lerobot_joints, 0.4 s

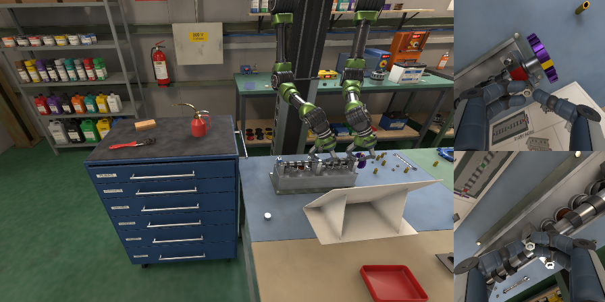R joints -11 8 76 31 -58 126, 536 -81 156, -1 -1 -100, -57 -82 2, 11, tips 0 -17 129, 12 10 131, -12 12 131. L joints -22 12 70 -40 -76 -96, 538 107 158, -1 0 -100, 58 82 -1, 9, tips 0 13 130, 12 -13 131, -12 -12 131. Torso joints 841. Base. Camera 1364 -581 802, -83 4 -56, 6 100 -2
{"right_j1.pos": -11.4, "right_j2.pos": 7.9, "right_j3.pos": 75.8, "right_j4.pos": 31.3, "right_j5.pos": -57.5, "right_j6.pos": 125.5, "right_grip.pos": 9, "right_thumb_x.pos": 0.0, "right_thumb_y.pos": -16.7, "right_thumb_z.pos": 129.3, "right_index_x.pos": 11.5, "right_index_y.pos": 10.4, "right_index_z.pos": 130.7, "right_middle_x.pos": -11.5, "right_middle_y.pos": 12.2, "right_middle_z.pos": 131.1, "left_j1.pos": -22.3, "left_j2.pos": 12.4, "left_j3.pos": 70.1, "left_j4.pos": -39.8, "left_j5.pos": -76.3, "left_j6.pos": -95.7, "left_grip.pos": 7, "left_thumb_x.pos": 0.0, "left_thumb_y.pos": 13.4, "left_thumb_z.pos": 129.7, "left_index_x.pos": 11.5, "left_index_y.pos": -13.5, "left_index_z.pos": 131.0, "left_middle_x.pos": -11.5, "left_middle_y.pos": -11.8, "left_middle_z.pos": 130.8, "t1.pos": 840.6, "forward.pos": 0.0, "left.pos": 0.0, "turn_left.pos": 0.0}

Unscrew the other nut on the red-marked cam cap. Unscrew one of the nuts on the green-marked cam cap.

{"right_j1.pos": -13.6, "right_j2.pos": 6.2, "right_j3.pos": 77.6, "right_j4.pos": 21.1, "right_j5.pos": -48.4, "right_j6.pos": 145.9, "right_grip.pos": 6, "right_thumb_x.pos": 0.0, "right_thumb_y.pos": -14.8, "right_thumb_z.pos": 128.4, "right_index_x.pos": 11.5, "right_index_y.pos": 8.2, "right_index_z.pos": 129.6, "right_middle_x.pos": -11.5, "right_middle_y.pos": 9.6, "right_middle_z.pos": 129.7, "left_j1.pos": -21.4, "left_j2.pos": 9.3, "left_j3.pos": 73.7, "left_j4.pos": -37.5, "left_j5.pos": -65.4, "left_j6.pos": -109.8, "left_grip.pos": 2, "left_thumb_x.pos": 0.0, "left_thumb_y.pos": 9.9, "left_thumb_z.pos": 129.6, "left_index_x.pos": 11.5, "left_index_y.pos": -11.1, "left_index_z.pos": 131.0, "left_middle_x.pos": -11.5, "left_middle_y.pos": -9.7, "left_middle_z.pos": 130.8, "t1.pos": 840.6, "forward.pos": 0.1, "left.pos": 0.0, "turn_left.pos": 0.0}
